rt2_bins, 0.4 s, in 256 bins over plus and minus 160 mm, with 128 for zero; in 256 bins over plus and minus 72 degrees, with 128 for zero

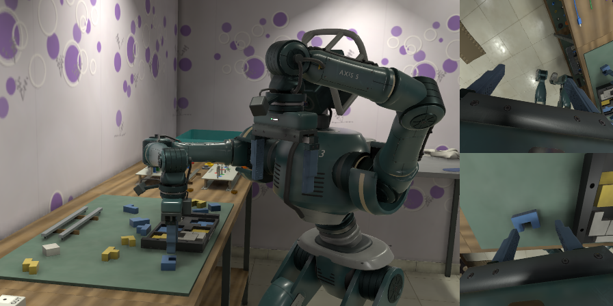R 454 -104 63, 0 0 -100, -64 -77 1, 66. L 501 293 306, 0 0 -100, 0 -100 0, 110. Base. Camera 1152 890 499, -65 -74 -17, -75 66 3

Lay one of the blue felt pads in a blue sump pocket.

0 142 134 125 129 128 131 101 128 128 128 128 128 128 0 128 128 128
